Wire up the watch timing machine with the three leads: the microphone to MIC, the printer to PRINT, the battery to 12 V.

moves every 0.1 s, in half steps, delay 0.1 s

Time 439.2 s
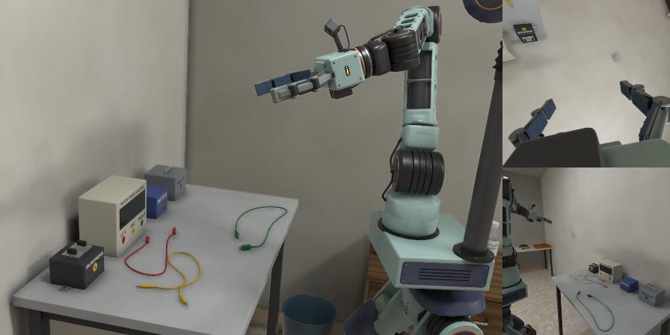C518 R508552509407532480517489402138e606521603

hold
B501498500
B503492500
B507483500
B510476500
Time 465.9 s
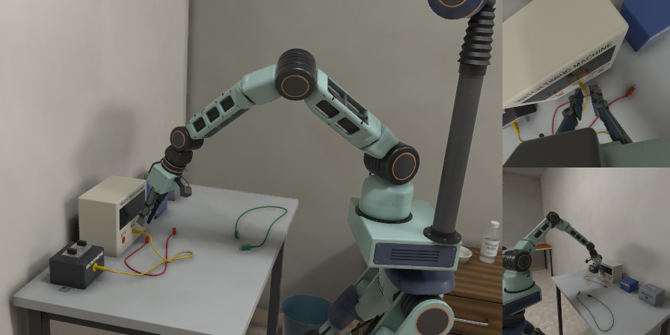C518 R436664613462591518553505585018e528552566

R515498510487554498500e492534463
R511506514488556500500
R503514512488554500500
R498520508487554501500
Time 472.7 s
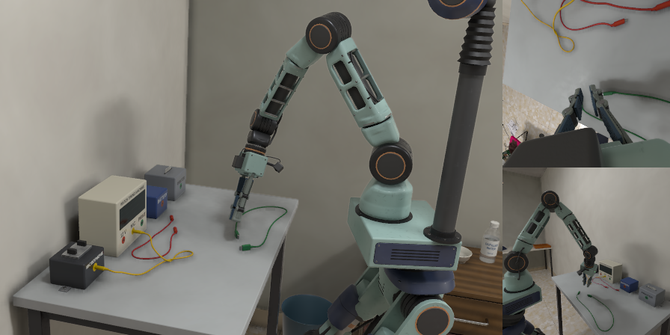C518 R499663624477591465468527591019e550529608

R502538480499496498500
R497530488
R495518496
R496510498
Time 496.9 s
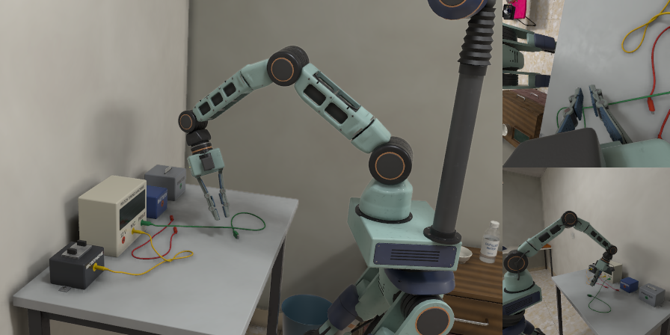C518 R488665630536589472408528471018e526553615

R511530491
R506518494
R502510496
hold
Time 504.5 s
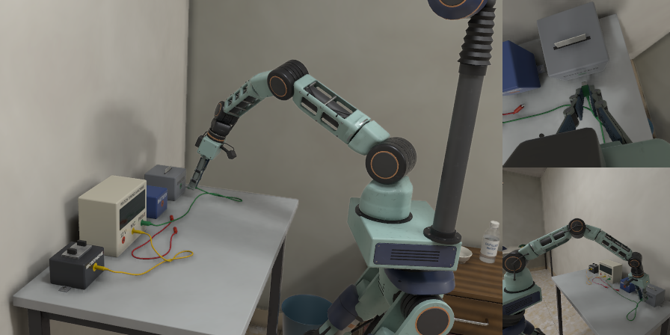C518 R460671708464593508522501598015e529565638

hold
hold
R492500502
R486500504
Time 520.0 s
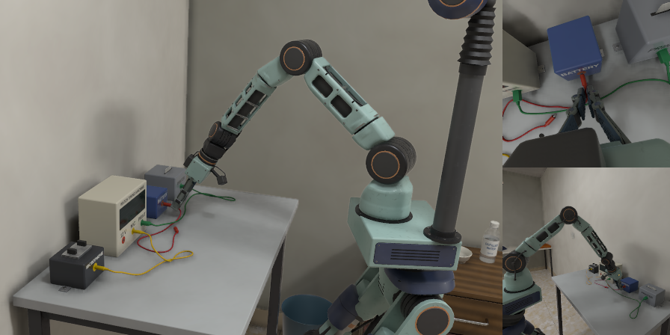C518 R451674665452587511523500597007e535548627

R484498500
hold
R487498501
hold
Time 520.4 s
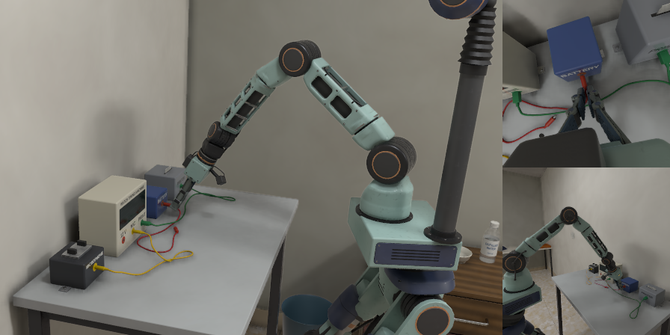C518 R451674665453587511523500597007e534548626

hold
R482498501500500504500
R477496504
R473496505501498506500
R468494505
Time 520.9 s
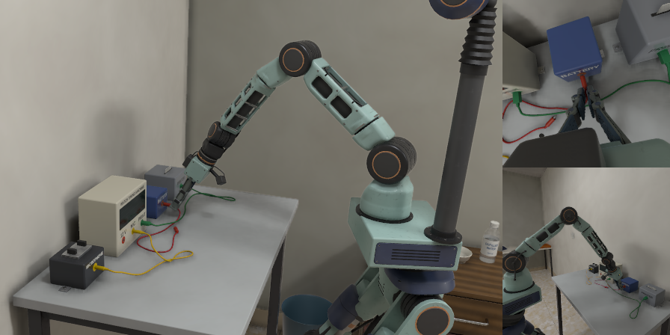C518 R451674666452587511523501597007e534549626

R464494505
R461494505504500507500
R465496504
hold
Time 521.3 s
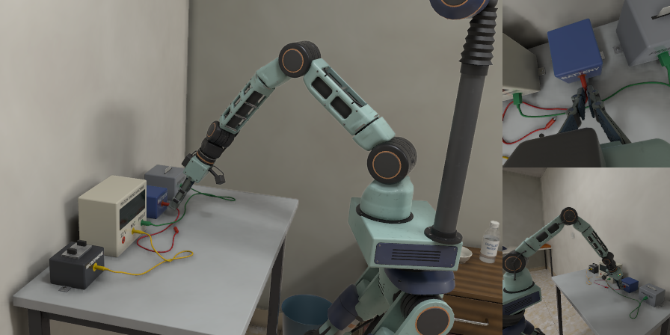C518 R450674666452587511523500597007e534549626

hold
R474498504500498504500
R480500502500498500500
R488502500
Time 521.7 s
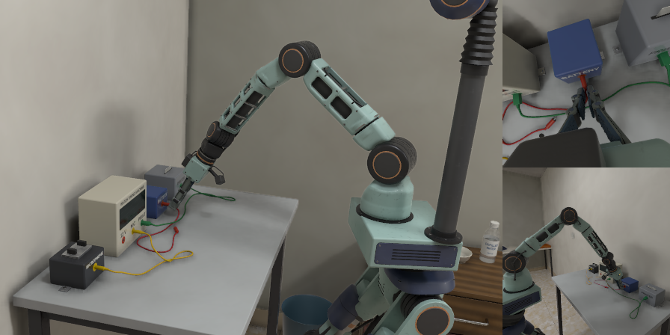C518 R450674666452587511523500597007e534549626

R495504499
hold
hold
R495504499500500500500
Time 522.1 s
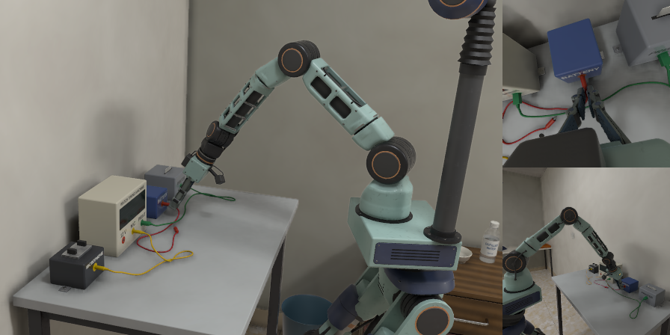C518 R450674666452587511523500597007e534549626

hold
hold
hold
hold
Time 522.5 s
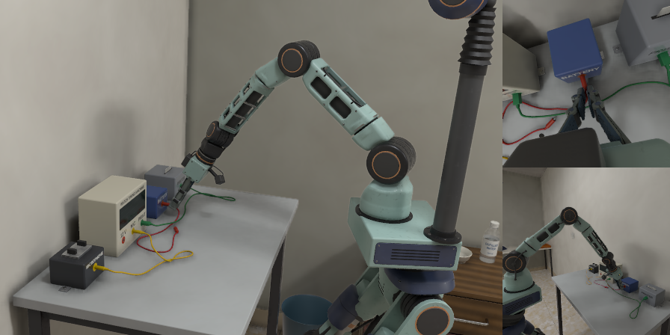C518 R450674666453587511523500597007e534549625

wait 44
R497502499
R499504498
hold
R502504499499498498500
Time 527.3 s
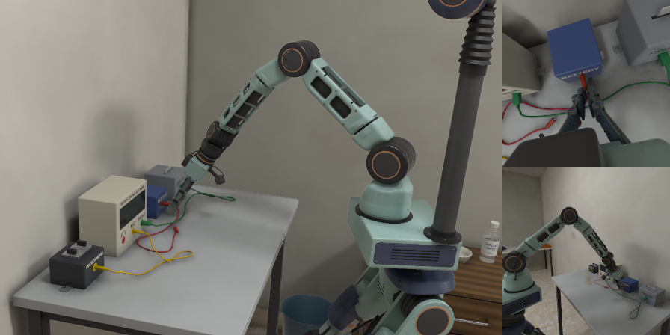C518 R450674666452587511523500597007e534549626

hold
hold
R497504499500500500514
R496504500
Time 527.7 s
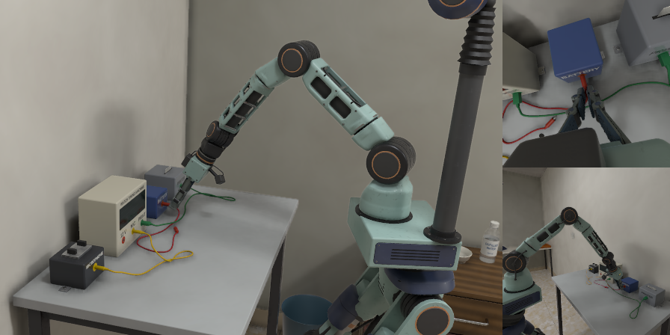C518 R450674666453587511522500598007e534549626

hold
R498498501
R515480494500504500500
R529462485500512500500
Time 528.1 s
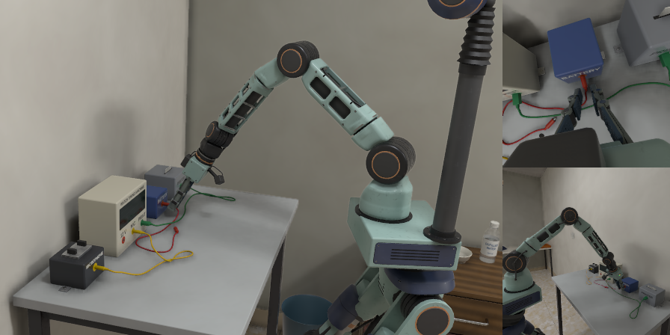C518 R449674666453588511522500597021e534549626

R529458471500528500500
R524468458500544500500
R511480447500550500500
R503490447500550500496e467512350
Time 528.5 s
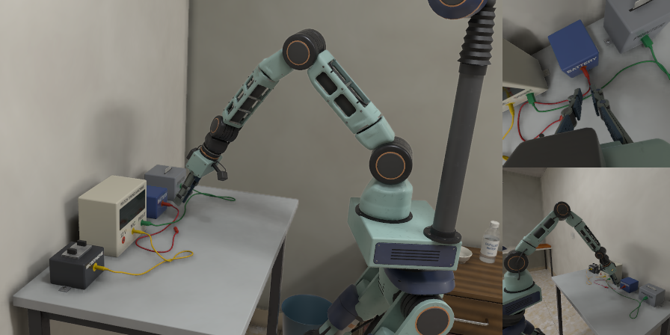C518 R455666660456587520541500591021e536541611

R500498444501550497500e467532345
R499500443501552497500e470550339
R497500439502554499500
R496500438502554499500
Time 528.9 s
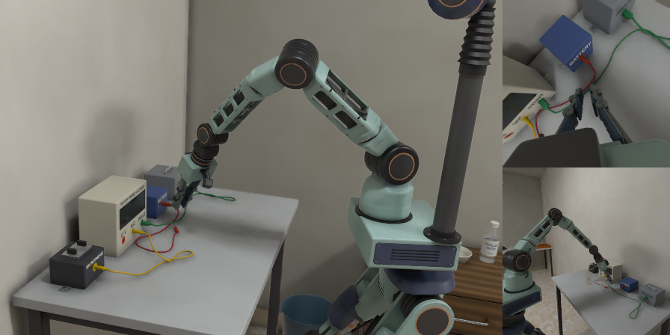C518 R456665646469588536576500565017e529546579

R495502440502548499500
R496506446502542499500
R498518464500530500500
R495532484500514500500
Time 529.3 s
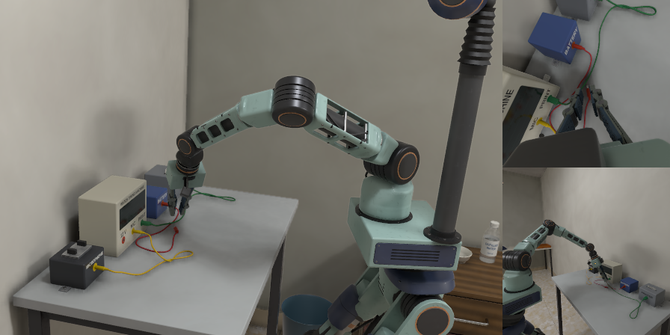C518 R455666634483588545593499536017e527564552

R497536502500506500500
R496532509
R499522510
R500512507
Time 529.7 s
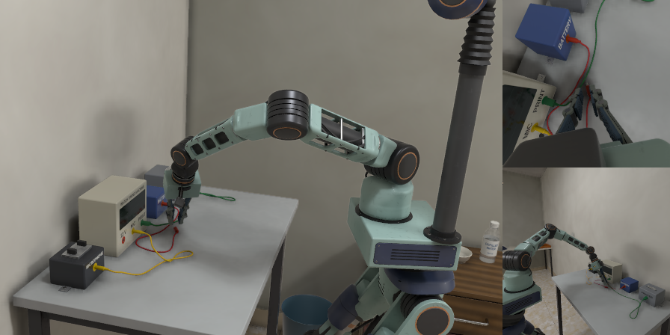C518 R454673634486587546595499531017e524571550

R499506503
R499504503
R498502501
hold
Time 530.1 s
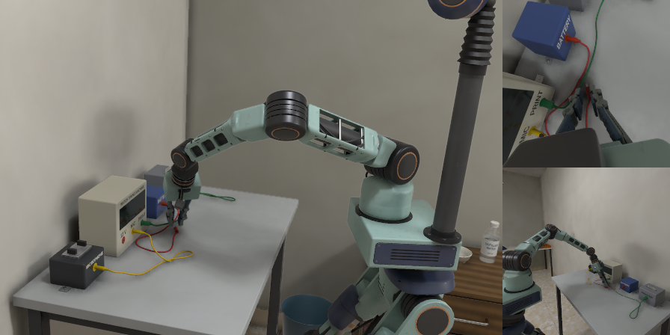C518 R454674635485588546595499532017e523572551

hold
R500502500
R502514499
R502526499500502500500
R501528502
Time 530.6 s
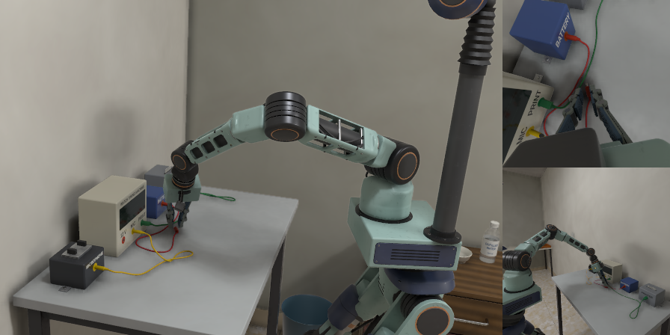C518 R454676635486588546595499532017e523572551

R501522502500502500500
R500512500
hold
hold
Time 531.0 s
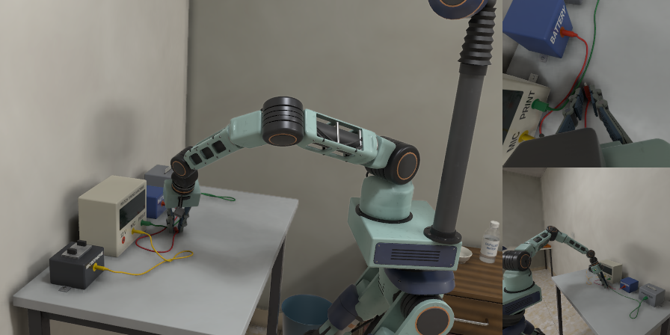C518 R454679635486587546595499530017e522575551

R500506500500500500491
R500506500500500500491
R500506500500500500491
R500506500499500498489
hold
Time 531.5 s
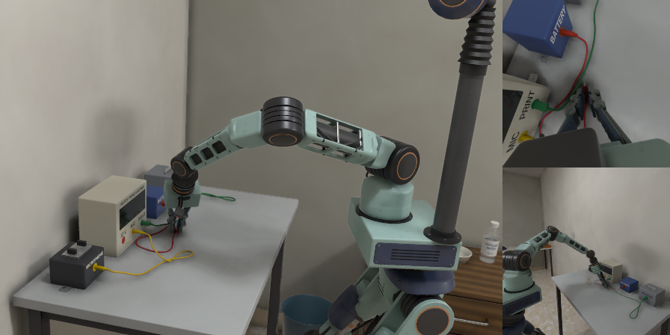C518 R454679635486587547595499530010e522575551

hold
R502506499500500500500
hold
hold
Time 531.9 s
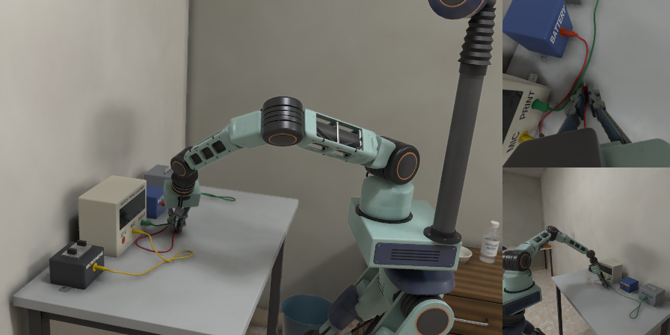C518 R454679635486587546595499530010e522575551

R501478497499498498500
R499452491500492500500
R494440474500476500500
R490446455500458500500e539428500
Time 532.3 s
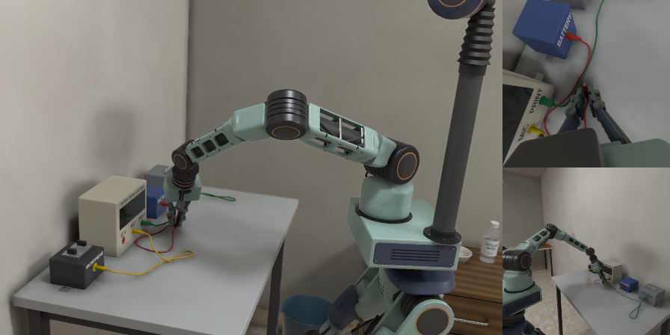C518 R454673633483587545593499536010e524571551

R486464436500450500500
R484480426500446500500
R482490422500446500500
R482494422499446498500
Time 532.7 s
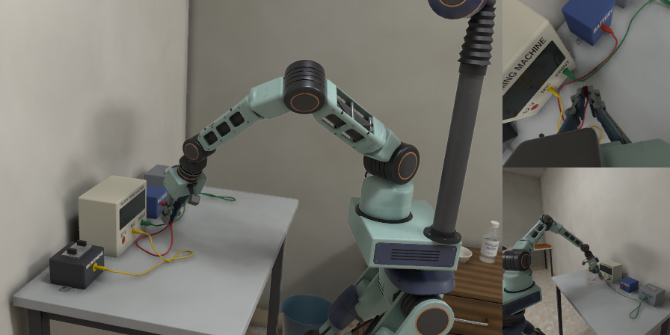C518 R451666619467587536573499569010e532555553

R482498422499446498500
R481500421497446499500
R478502427498450501500
R471506436498456501500
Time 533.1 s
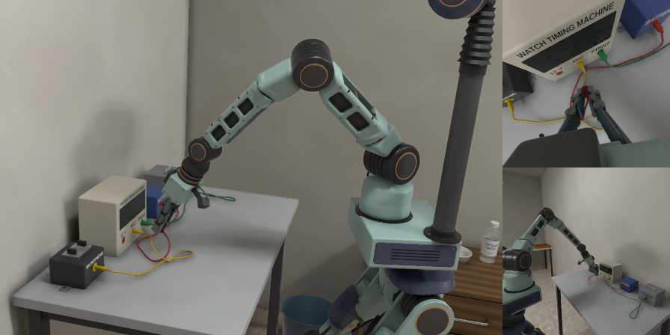C518 R446666602456588520540499592010e536544563

R463516461499472498500
R459524485499488498500
R464524498498496501500
R474516506
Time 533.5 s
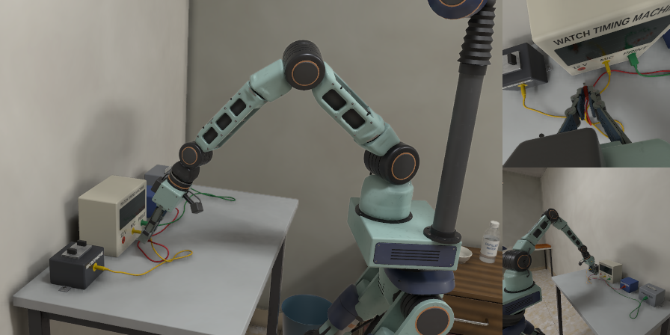C518 R438670594454588512523499597010e532546570

R484510505
R490506503
R494504501
R497502502
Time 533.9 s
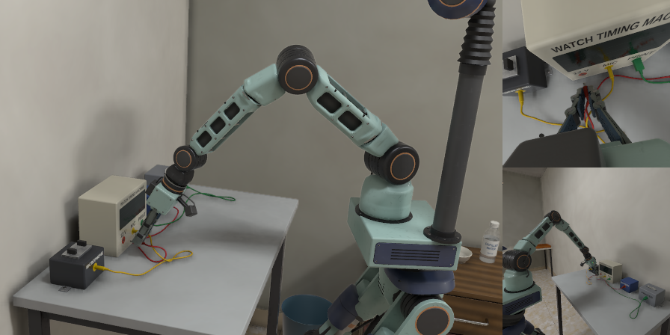C518 R435672596453588511523500597010e529549572

hold
R500500500
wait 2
R491500501
R485502502
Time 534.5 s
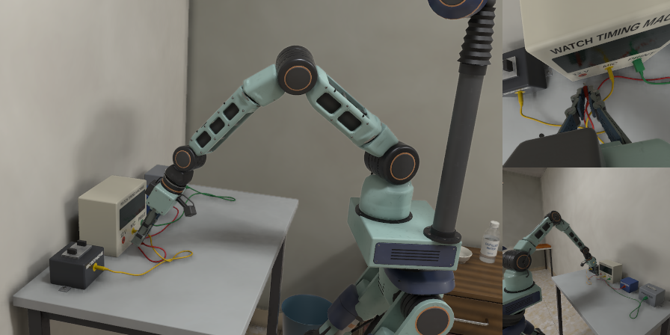C518 R435672596453588511523500597010e528549572

R484502505
R484500505
R486500504
R488500503
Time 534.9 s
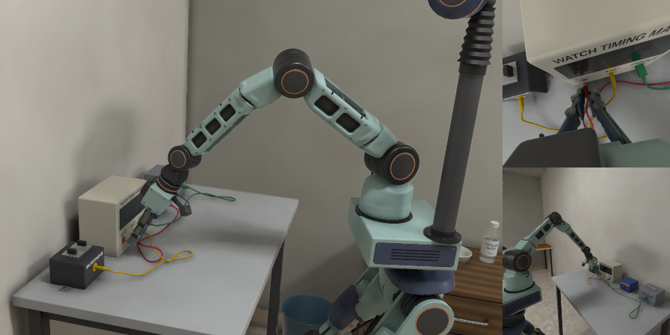C518 R431672596454588511523500597010e527551572

R489500504
R486500504
hold
hold
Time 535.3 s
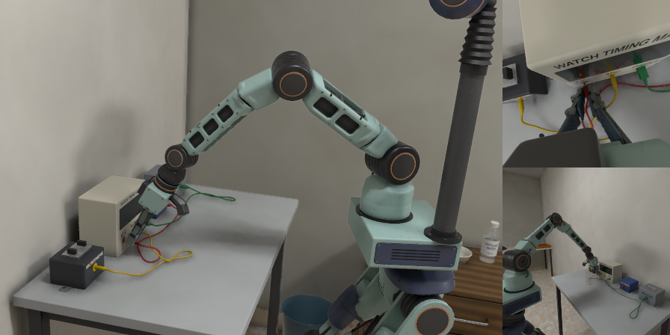C518 R430672596454588511522500597010e526553572

hold
R482496506501500506500
R478496506502500508500
R474494506502500508500
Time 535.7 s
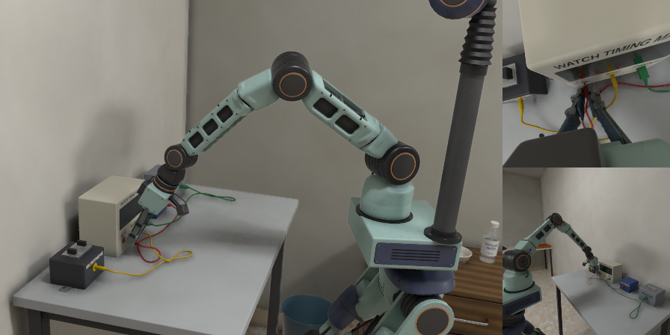C518 R430672596455588511522500597010e526553572

R472494507501500509500
R472492507
hold
hold
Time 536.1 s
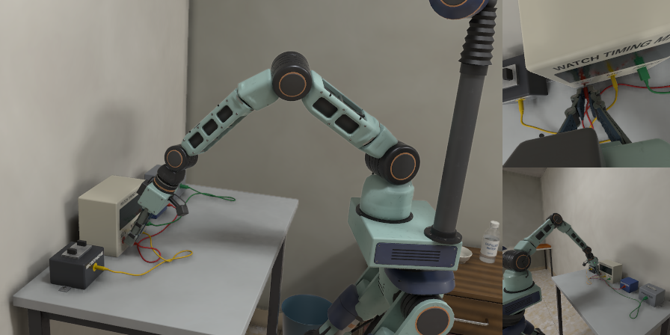C518 R429672597454588510522500598010e525553573

hold
R472494507
R466494509503500510500
R464492510
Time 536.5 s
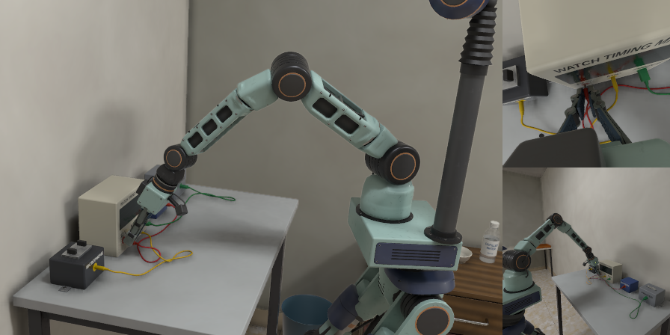C518 R429672597454588510522500598011e525553573

R464492510
hold
hold
R480494505501502506500
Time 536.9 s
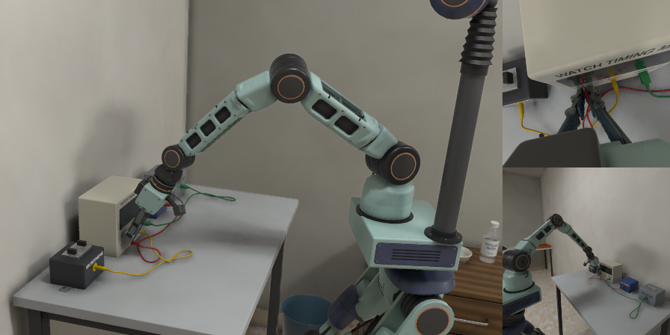C518 R428672597454588511522500598010e524554573

R490498503501502502500
R498500501501500502500
R503500501500500500500
hold
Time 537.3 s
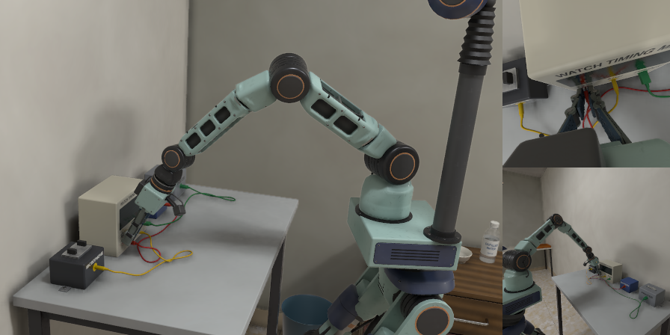C518 R428672597453588511522499597010e525554572

R502502499
hold
hold
R512498497
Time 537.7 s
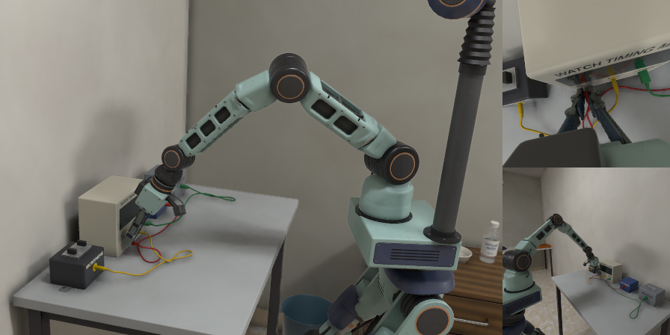C518 R428673597454588511523499597010e525554572

R525498495
R529496494
R526496496
R515498498500500500500
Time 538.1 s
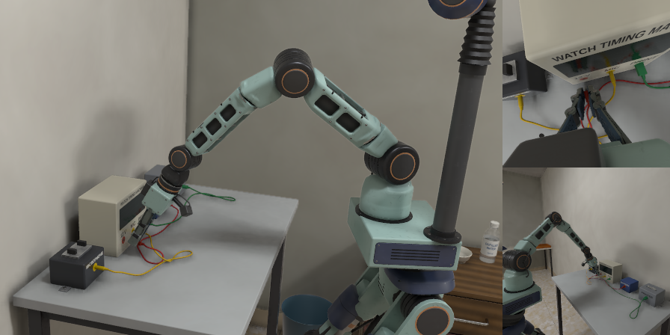C518 R432672596454588511523500597010e527551572

hold
hold
hold
hold
R494504490500490500500
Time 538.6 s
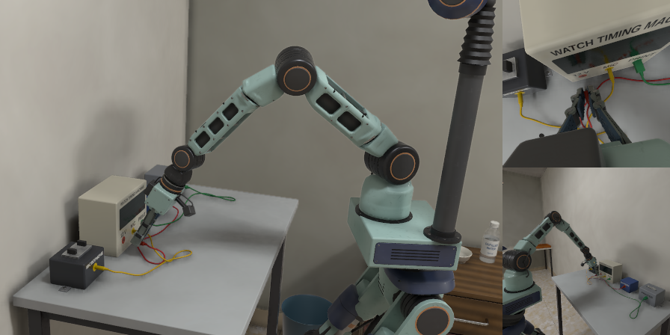C518 R434672596454588511523500597010e528549572

R489508477500480500500
R484512470500472500500
R482516466500468500500
R482518469498472501500
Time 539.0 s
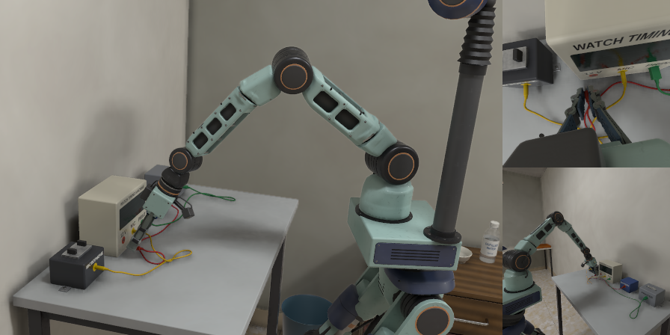C518 R431674591453588504506499600010e526550577

R486520476498478501500
R494524485498486501500
R498526492500492500510
R499516498500498500507
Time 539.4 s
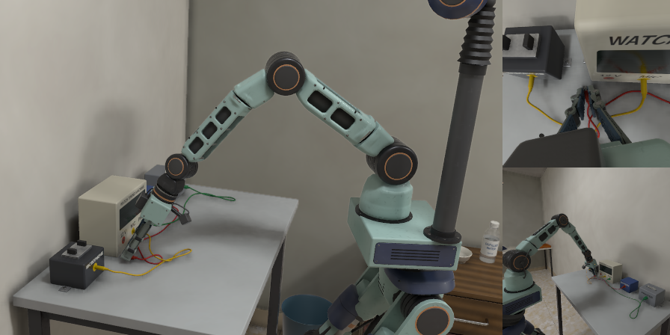C518 R429679586453588496492500600010e523553585

hold
hold
R500506500
hold
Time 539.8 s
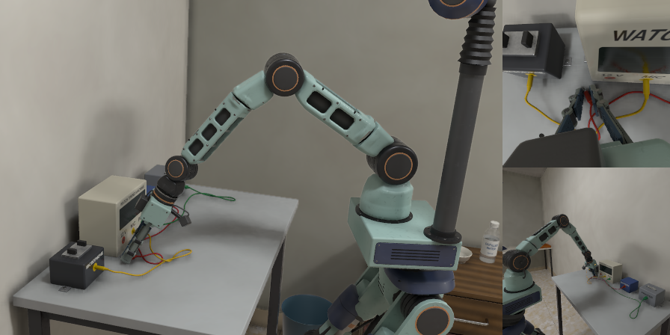C518 R429680586452588496491500600019e522554586

hold
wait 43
R502506499
R507506500
R514504501
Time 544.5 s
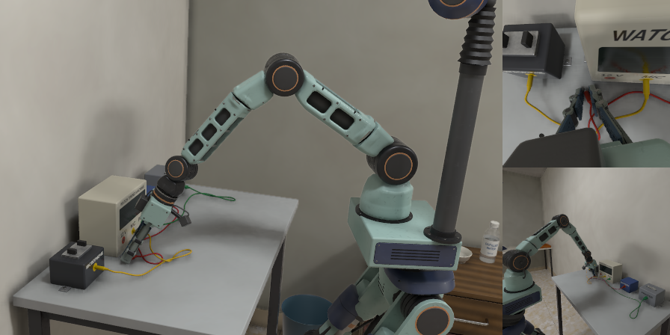C518 R429680586452588496491500600017e522554586

R520504502
R517504501
R510504501
hold
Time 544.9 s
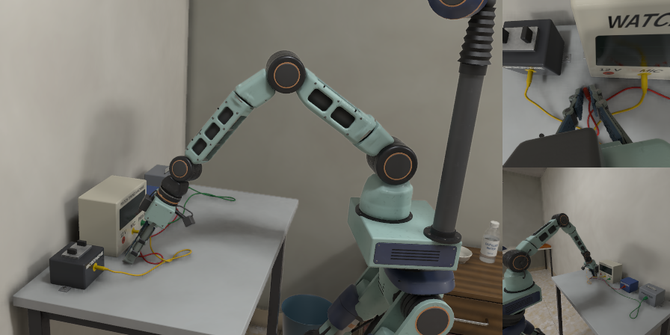C518 R431680586452588496492500600017e523552587

hold
R504504502499492498500
R504504502499484498500
R502504503501478497500
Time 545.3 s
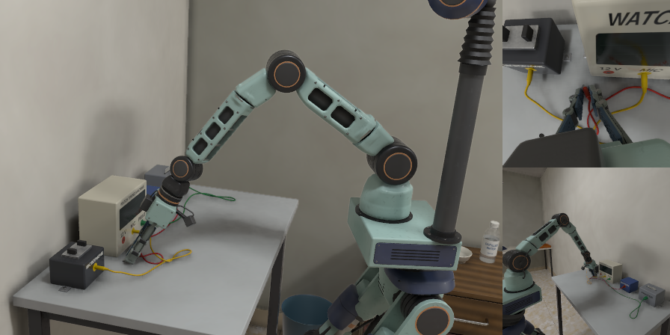C518 R432680586452588495489500599017e523552589

R502504503502474499500
R500502504500474500500
R501502506500476500500
R500502504500482500500
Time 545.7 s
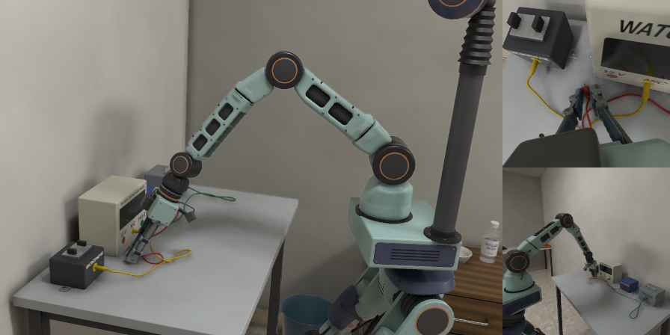C518 R432680587454588486471500596017e523553600

R499502503499488498500
R501502502499494498500
hold
hold
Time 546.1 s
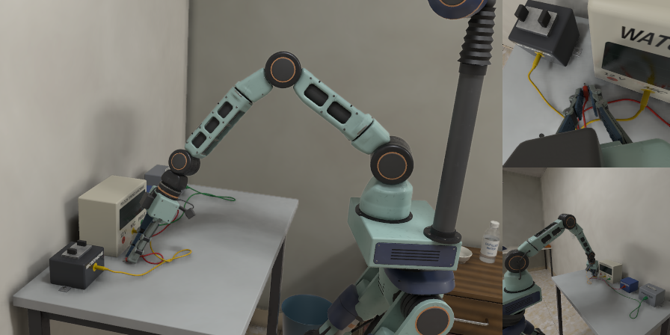C518 R432680587456588481462501592017e523554606

R499504498505500492500e494502462
R498504497507502484500
R497504495507504477500
R495506496508504474500
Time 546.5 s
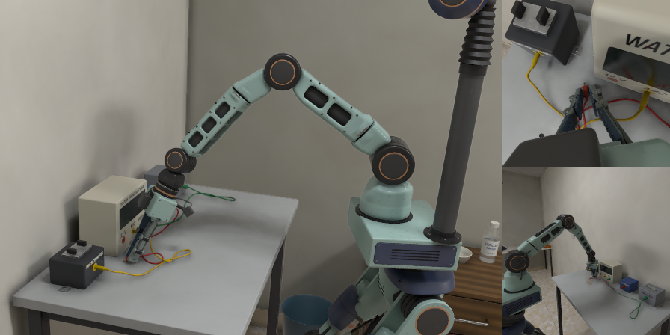C518 R432680587461591484462500593017e522555599

R497506495508502479500
R497504495508502486483
R498506497
hold
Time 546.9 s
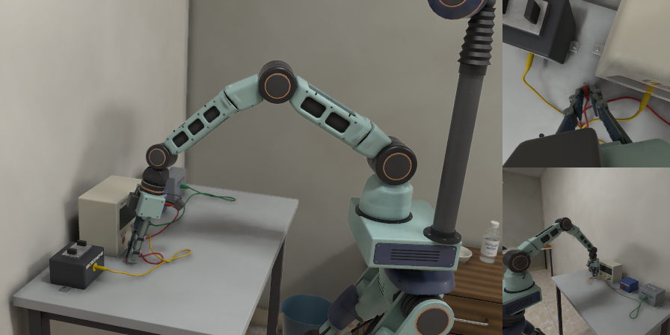C518 R431680587476597491464500593016e518560588

R498506501
hold
hold
hold
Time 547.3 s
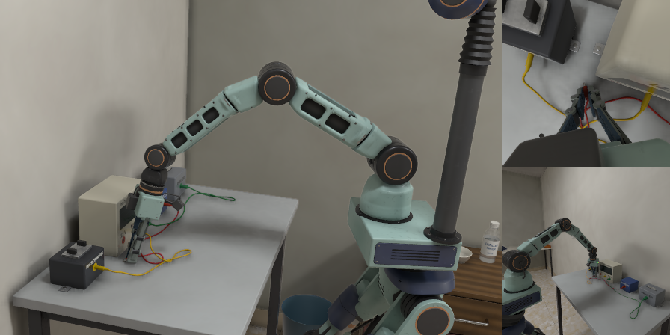C518 R431680586476597491464500593010e518560588

hold
R499492503498504501500
R500478504498510504500
R500470504497518511500
R506476506497526515500
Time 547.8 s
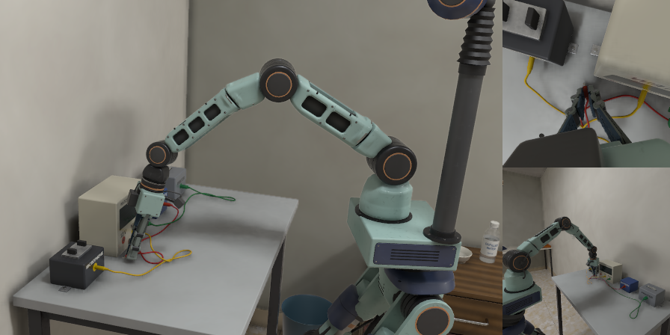C518 R431678587475596491468501595010e519558588

R508482509497530518500
R510486513497530518500
R512492516499530517500
R514496515500530516500
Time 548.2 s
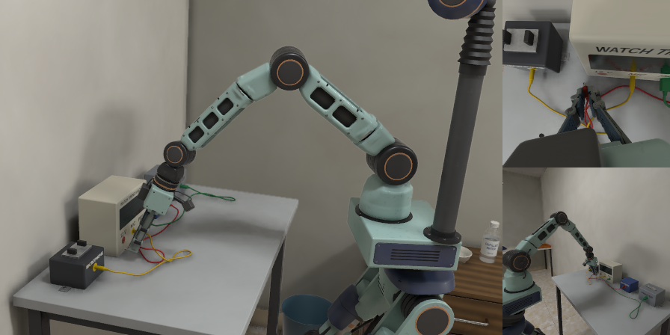C518 R433674589461592496488500599010e525550586

R515500514500530516500
R513500518502530515500
R508502518502526515500
R501504518503522512500
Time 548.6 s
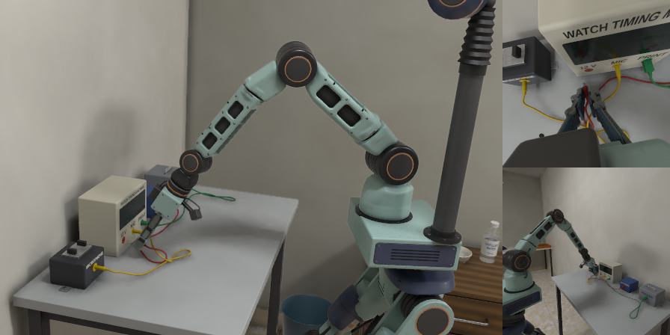C518 R436673593449585507514500599010e529547580

R490504515501514506500
R478502510
R479502508
R484502505501500502500
